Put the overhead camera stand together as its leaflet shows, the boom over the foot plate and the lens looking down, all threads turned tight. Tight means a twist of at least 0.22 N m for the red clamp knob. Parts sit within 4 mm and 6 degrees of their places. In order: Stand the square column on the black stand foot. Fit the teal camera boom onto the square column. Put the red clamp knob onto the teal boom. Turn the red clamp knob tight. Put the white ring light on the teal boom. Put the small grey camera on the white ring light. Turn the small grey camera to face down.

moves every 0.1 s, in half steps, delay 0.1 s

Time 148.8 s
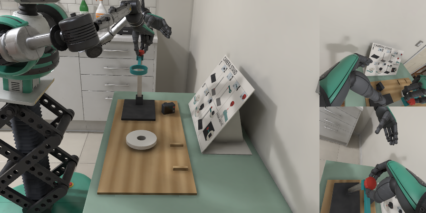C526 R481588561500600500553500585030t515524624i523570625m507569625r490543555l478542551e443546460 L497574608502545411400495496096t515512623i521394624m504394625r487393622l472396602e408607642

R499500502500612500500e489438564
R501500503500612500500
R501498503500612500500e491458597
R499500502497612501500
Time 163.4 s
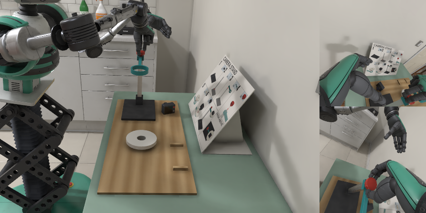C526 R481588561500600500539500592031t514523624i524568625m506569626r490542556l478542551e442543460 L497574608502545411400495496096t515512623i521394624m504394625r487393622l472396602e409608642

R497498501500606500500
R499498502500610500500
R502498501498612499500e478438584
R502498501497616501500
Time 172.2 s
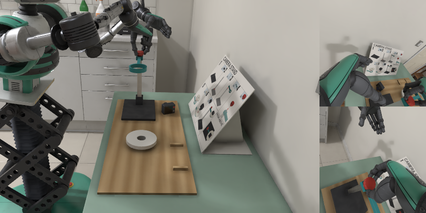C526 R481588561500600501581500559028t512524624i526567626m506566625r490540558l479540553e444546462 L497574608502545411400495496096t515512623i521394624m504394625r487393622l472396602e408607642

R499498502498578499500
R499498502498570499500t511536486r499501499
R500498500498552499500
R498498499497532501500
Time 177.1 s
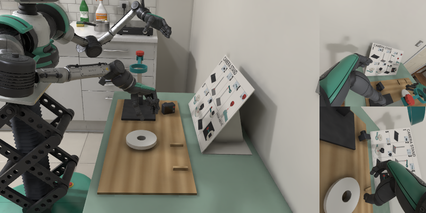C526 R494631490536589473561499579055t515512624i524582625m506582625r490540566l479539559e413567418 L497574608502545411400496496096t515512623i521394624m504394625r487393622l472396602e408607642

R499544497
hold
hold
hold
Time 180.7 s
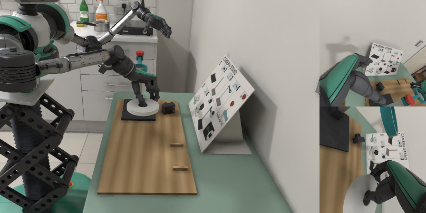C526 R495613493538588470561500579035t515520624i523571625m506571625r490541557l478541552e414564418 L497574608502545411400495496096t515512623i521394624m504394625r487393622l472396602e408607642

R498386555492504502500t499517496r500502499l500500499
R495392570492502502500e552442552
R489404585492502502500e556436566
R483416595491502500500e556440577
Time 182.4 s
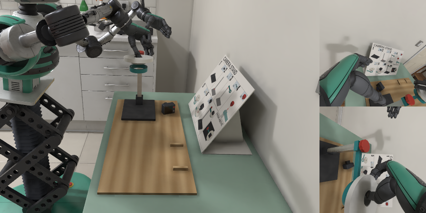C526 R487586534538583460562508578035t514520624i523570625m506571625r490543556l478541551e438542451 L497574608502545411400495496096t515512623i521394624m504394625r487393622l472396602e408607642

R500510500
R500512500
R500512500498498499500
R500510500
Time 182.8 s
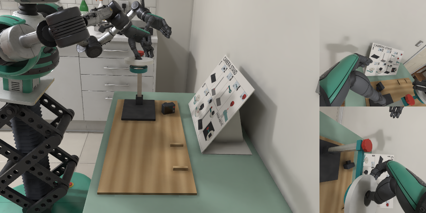C526 R487588534539583460561509579035t514520624i523570625m506571625r490543556l478541551e439543451 L497574608502545411400495496096t515512623i521394624m504394625r487393622l472396602e408607642

R499510502
R497506505
R498502508502500501500t501518496
R500498504506500501500
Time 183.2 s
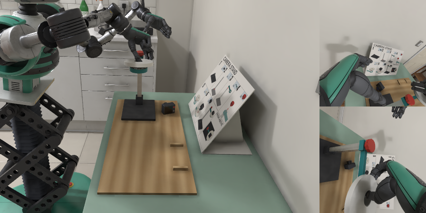C526 R487590535540583460561509579035t514520624i523570625m506571625r490543556l478541551e439544451 L497574608502545411400495496096t515512623i521394624m504394625r487393622l472396602e408607642

R500498500511500501500
R498500495513500500500
R499500493513500500500
R499502493512500499500
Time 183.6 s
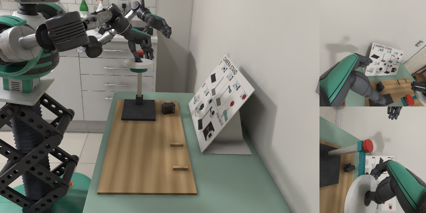C526 R487590535539586468561502579035t514520624i523570625m506571625r490543556l478541551e438546448 L497574608502545411400495496096t515512623i521394624m504394625r487393622l472396602e408607642

R500502496509500500500
R499502497506500501500
Re496496495
hold
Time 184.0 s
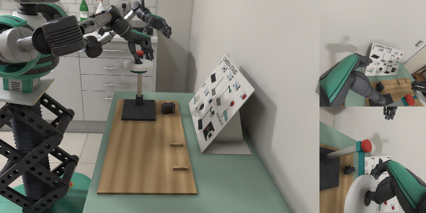C526 R487591534539588472561498579035t514520624i523570625m506571625r490543556l478541551e437547445 L497574608502545411400495496096t515512623i521394624m504394625r487393622l472396602e408607642

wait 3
Rt501510498i500496499m500495498
R500496500t500501500i500499500m500499500
Rt500499500i500501500m500501500
Rt500499500i500502500m500502500
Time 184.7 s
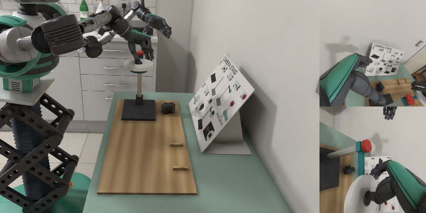C526 R487590534539588472561498579038t514519625i524571625m506572625r490543556l478541551e437547445 L497574608502545411400495496096t515512623i521394624m504394625r487393622l472396602e408607642

Rt500499500i500503500m500503500
Rt500498500i500503500m500503500
Rt500493500i500507500m500508500r500499502l500499501
Rt500494500i500507500r500498506l501498505
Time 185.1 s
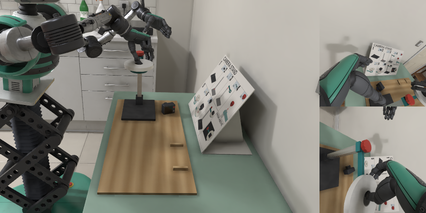C526 R487590534539588472561498579045t514516625i524575625m506576625r490543556l478541551e437547445 L497574608502545411400495496096t515512623i521394624m504394625r487393622l472396602e408607642

Rt501496500m500505500r500499505l500499504
Rr500499503l501499503
R500496500t501500500r500500502l500500502
R502476501r500500502
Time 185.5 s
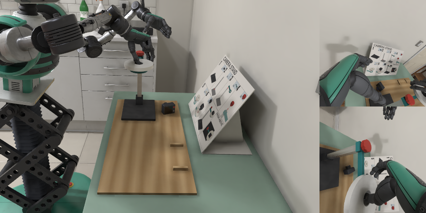C526 R487590534539588472561499579054t515512624i524580625m506581625r490541561l478540555e437547445 L497574608502545411400495496096t515512623i521394624m504394625r487393622l472396602e408607642

R508452506504500500500t500498500i500503500m500502500r500500502l500500502
R531440523512500504500t500493500i500508500m500508500r500500502
R558444540523500508500t500491500i500510500m500510500r500500502l501500502
R583466548536502517500r500500502e525514538
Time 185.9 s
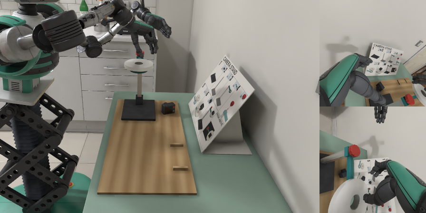C526 R492581538537590477561495579062t515508625i524585625m506585626r490541563l478540557e437545447 L497574608502545411400496496096t515512623i521394624m504394625r487393622l472396602e408607642

R597496547547506527500e528532533
R595530530553510537500r500499501l500500501
R586560509553512542500r500499501
R570586492552514543500
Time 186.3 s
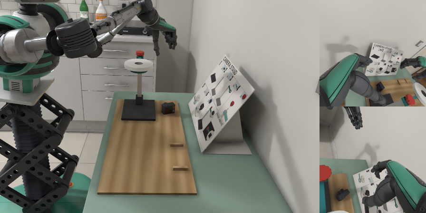C526 R512584548511599511569484571073t515503624i524591625m507591625r490540565l478539559e444555455 L498574608502545411400495496096t515512623i521394624m504394625r487393622l472396602e408607642

R557606483549518544500
R543618475546520542500
R531624471541520542500e496588495
R519628469538518540500e488584493
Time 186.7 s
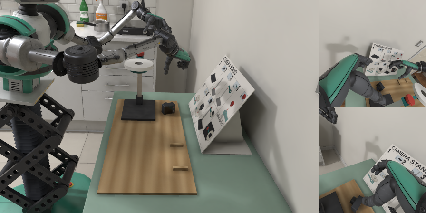C526 R520604545487591539580486558073t515503624i524591625m506591625r490540566l478539559e445570455 L498574608502546411400495496096t515512623i521394624m504394625r487393622l472396602e408607642

R506626472535518537500e484582496
R496616478529518531500
R491600484523516526500
R488578493516512517500
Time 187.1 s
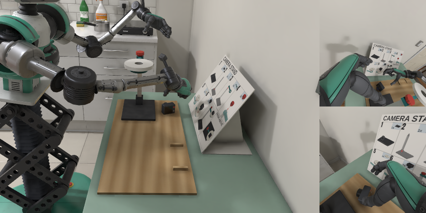C526 R520632540471572563590498544073t515503624i524591625m506591625r490540566l478539559e441591454 L497574608502545411400495496096t515512623i521394624m504394625r487393622l472396602e408607642

R490556502510506512500
R494528503
R496510503
hold
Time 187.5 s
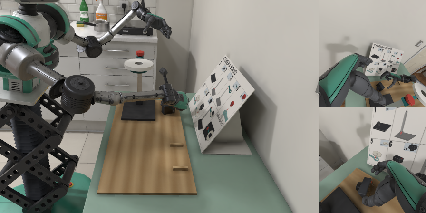C526 R519639540469567567591501541073t515503624i524591625m506591625r490540566l478539559e440596455 L498574608502545411400495496096t515512623i521394624m504394625r487393622l472396602e408607642

R500498500500502500500
R500498500
R500498500500500500500
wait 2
R497508505
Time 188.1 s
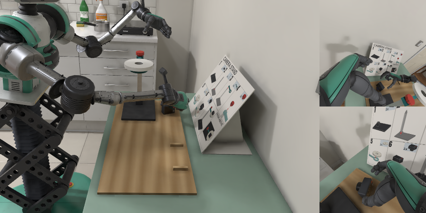C526 R519639540469567567591501541073t515503624i524591625m506591625r490540566l478539559e440596455 L497574608502545411400495496096t515512623i521394624m504394625r487393622l472396602e408607642

R493518512t500502500i500496500m500497500
R492526516t500505500i500494500m500495500
R492528516499500497500i500494500
R492528516t500505500i500494500m500495500
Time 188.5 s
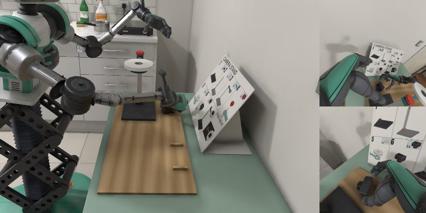C526 R517643543469567567591501541067t515506624i524586625m506588625r490540566l478539559e439598457 L497574608502545411400495496096t515512623i521394624m504394625r487393622l472396602e408607642

R492526516t500504500i500494500m500495500
R494520511t500504500i500495500m500495500
R496514507t500504500i500495500m500495500
Rt500499500i500500501m500495500e504496502
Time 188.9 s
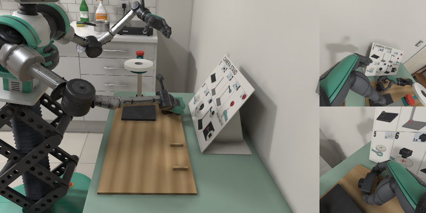C526 R516648546470568567591500541057t515510624i524581625m506582625r490540566l478539559e439600459 L497574608502545411400495496096t515512623i521394624m504394625r487393622l472396602e408607642

Rm500495500
Rt500505500i500498500m500499500
Rt500513499i499494499m500497499r500500498l501500498
Rt500520498i499491498m500494498r500500497
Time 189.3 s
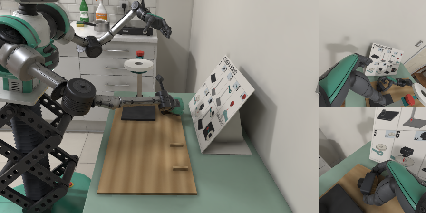C526 R516649546470568567591500541056t516509625i524580626m507580626r490540566l478539559e439599459 L497574608502545411400495496096t515512623i521394624m504394625r487393622l472396602e408607642

Ri499492499m500492498l501500497
Rt501519498i499490499m499491498r500500497
Rr500500497l500500498
R500492500l500500498
R501476503499500502500r500500497l500501498
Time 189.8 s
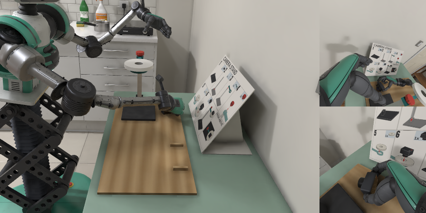C526 R516649546470568567591500541053t515511624i523579625m506579625r490540562l479540556e439599459 L497574608502545411400495496096t515512623i521394624m504394625r487393622l472396602e408607642

R503454504495502502500
R504434500490500502500t501519498r500501497l500501498
R508414498482498500500
R513394498475498500500e526414498
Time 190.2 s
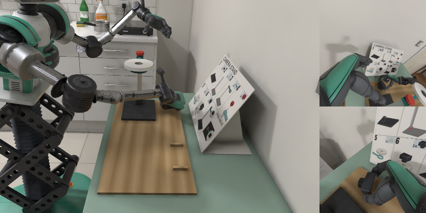C526 R516641546470570565592502540053t515511624i523579625m506579625r490540559l479541553e441594457 L498574608502545411400495496096t515512623i521394624m504394625r487393622l472396602e408607642

R516378495466498500500i500490499r500501498l500501498e528396511
R515368492456496497500e526390527
R510362490449494493500e520386540
R498362487444494491500r499502499e511388547
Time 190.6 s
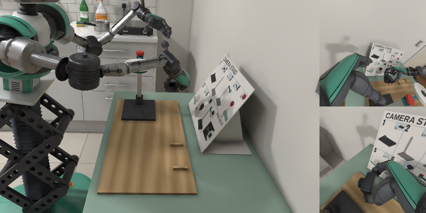C526 R520617544470584546591511540053t515511624i524579626m506579625r490541556l478542551e446574459 L498574608502545411400495496096t515512623i521394624m504394625r487393622l472396602e408607642

R482366483438492485500e499388545
R461374479433492481500e489392537
R440388477433492476500e476398519
R418404475435492470500e466404500
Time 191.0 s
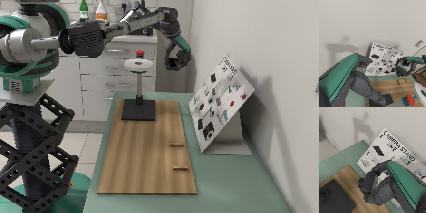C526 R515587538481598498591519537053t515511624i524579626m506579625r490543556l478542551e445545467 L498574608502545411400495496096t515512623i521394624m504394625r487393622l472396602e408607642

R401428473436494466500e460412490
R390452473442498465500
R392478477448500466500
R404502481455500469500
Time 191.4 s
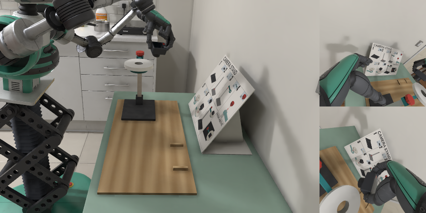C526 R496573531506590457594509532053t515511624i524579626m506579625r490543556l478542551e437529465 L497574608502545411400495496096t515512623i521394624m504394625r487393622l472396602e408607642

R426520486466502475500
R450532492475502482500e492482516
R472528497485502490500
R488514501
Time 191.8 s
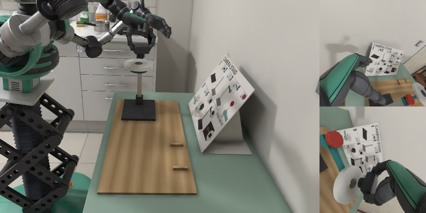C526 R483576527520576438595499530053t515511624i524579626m506579625r490543556l478542551e434525467 L497574608502545411400495496096t515512623i521394624m504394625r487393622l472396602e408607642

hold
hold
hold
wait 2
R497502501
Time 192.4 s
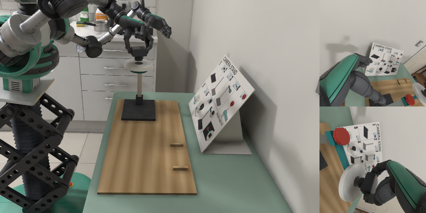C526 R482577528520575437596499530053t515511624i524579626m506579625r490543556l478542551e435525467 L497574608502545411400495496096t515512623i521394624m504394625r487393622l472396602e408607642

hold
hold
hold
R500500500
R500506500
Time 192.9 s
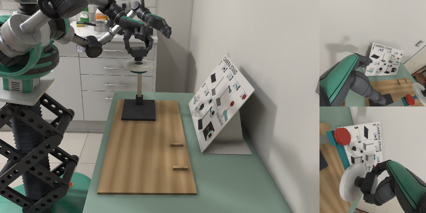C526 R482578528520575437595499530053t515511624i524579626m506579625r490543556l478542551e435525468 L497574608502545411400495496096t515512623i521394624m504394625r487393622l472396602e408607642

R500510500500498500500
R501512498
R501510498502498501500
R500510500
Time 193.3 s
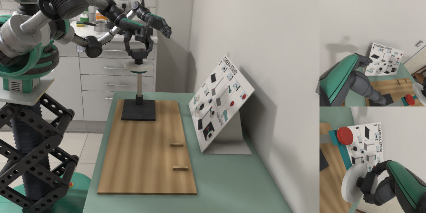C526 R482580528521575437595499531053t515511624i524579626m506579625r490543556l478542551e435526467 L497574608502545411400495496096t515512623i521394624m504394625r487393622l472396602e408607642

R500510500
R500510500
R500510500
R500510500
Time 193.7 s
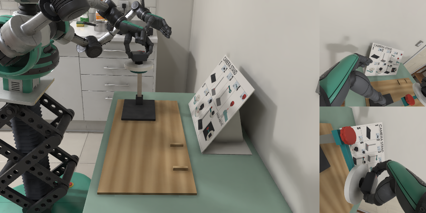C526 R482583528521576438595499531053t515511624i524579626m506579625r490543556l478542551e436527467 L497574608502545411400495496096t515512623i521394624m504394625r487393622l472396602e408607642

R498510499
R497510501
R499510502
R500506500
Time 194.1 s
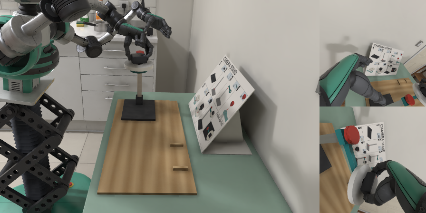C526 R482585528521576438595499531053t515511624i524579626m506579625r490543556l478542551e437528467 L497574608502545411400495496096t515512623i521394624m504394625r487393622l472396602e408607642

hold
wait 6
R500498500t500513499i499493499m500494499
R500496500t500504500i500498500m500498500
Rt500499500i500501500m500501500
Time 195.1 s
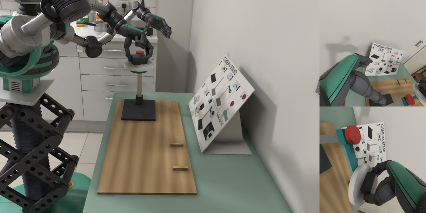C526 R482585528521576438595499531053t515511624i524579626m506580625r490543556l478542551e437528467 L497574608502545411400495496096t515512623i521394624m504394625r487393622l472396602e408607642

Rt500499500i500502500m500502500
Rt500498500i500502500m500502500
Rt500498500i500502500m500502500
Rt500494500i500507500m500506500r500499502l500499501
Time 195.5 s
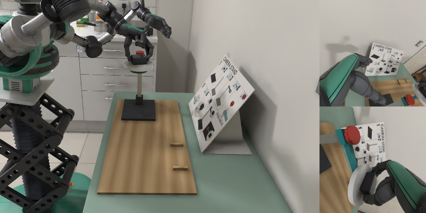C526 R482585528521576438595499531059t515508625i524582626m506582625r490543556l478542551e437528467 L497574608502545411400495496096t515512623i521394624m504394625r487393622l472396602e408607642

Ri500508500m500508500r500498504l500498504
Rr501497505l501497504
R499496502t500499500r500499506l501499505
R495478509
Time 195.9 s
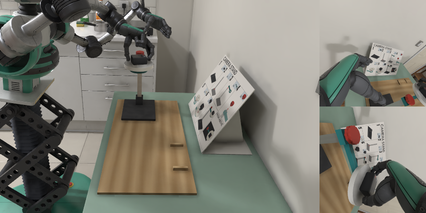C526 R482585528521576438595499531071t515503625i524589626m506589625r490540560l478539555e437528467 L497574608502545411400495496096t515512623i521394624m504394625r487393622l472396602e408607642

R492456519499498502500t500502500i500498500m500497500r500500505l500500505e489480512
R491440522499484506500t500504500i500496500m500495500e484478501
R487434520500468513500t500504500e483484477
R488446505503454520500t499500500i500501500m500499500e483500446
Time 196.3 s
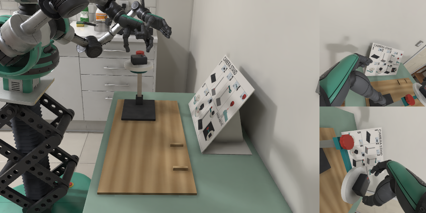C526 R480574532524576440591504542065t515506625i524586626m506586625r490540566l478539560e434525467 L497574608502545411400495496096t515512623i521394624m504394625r487393622l472396602e408607642

R491464491506444523500t500505500i500498500m500498500l501500499e485516422
R491478482508440520500t500501500i500499500m500499500l501500500e486532411
R492484480509438516500t500503500m500498500l500500499e484542410
R492492480511436513500t500510499i500495499m500495499r500500498l500500498e481548413
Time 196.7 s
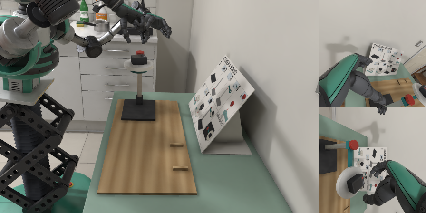C526 R479568530534582454569512572061t515509625i524585626m506584625r490540566l479539560e432528454 L497574608502545411400495496096t515512623i521394624m504394625r487393622l472396602e408607642

R492496480512436511500t500500499i500499500m500501500r499500500l500501500
R492500480513438509500t500498500m500502500r500500501l500500501
R495506479514436507500
R497510480514436503500i500501500
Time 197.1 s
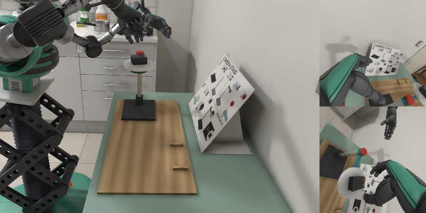C526 R478568527544588483522507597060t515509624i524584626m506585625r490540566l478539560e427542434 L497574608502545411400495496096t515512623i521394624m504394625r487393622l472396602e408607642

R500516482512438502500
R503524486511442501500e490548472
R505530491510448498500e495538484
R507534495507460499500
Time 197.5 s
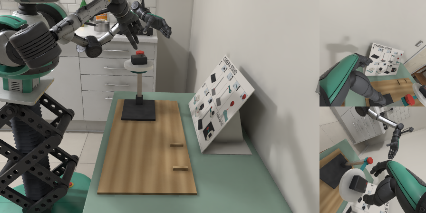C526 R478572525546588510481499598061t515509624i524585625m506585625r490540566l478539560e424552428 L497574608502545411400495496096t515512623i521394624m504394625r487393622l472396602e408607642

R508532498504472500500
R505520498503486499500
hold
hold
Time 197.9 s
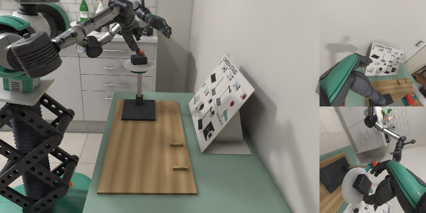C526 R480577525545588518468497595061t515509624i524585625m506585625r490540566l478539560e425556427 L498574608502545411400495496096t515512623i521394624m504394625r487393622l472396602e408607642

R499500502
hold
R502508501
R504516502497500501500t500503500i500497500m500497500
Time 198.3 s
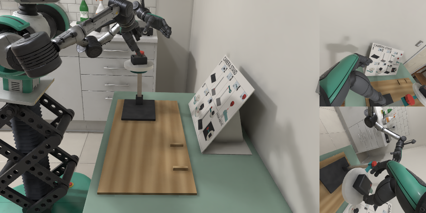C526 R480577525545588518468497595061t515509624i524585625m506585625r490540566l478539560e425556427 L497574608502545411400495496096t515512623i521394624m504394625r487393622l472396602e408607642

R505522503t500505500i500495500m500495500
R504524505m500495500
R504524505t500504500i500495500m500495500
R505520503t500504500i500495500m500495500
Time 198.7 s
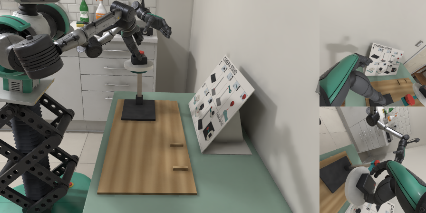C526 R481583526544588517468498595052t515513625i524580625m506580625r490540566l478539560e426558428 L497574608502545411400495496096t515512623i521394624m504394625r487393622l472396602e408607642

R504516500498502499500t500504500i500495500m500495500
R504512500t500504500i500495500m500495500
R502506501500500500500t500504500i500495500m500495500
Rt500501500i500499500m500499500
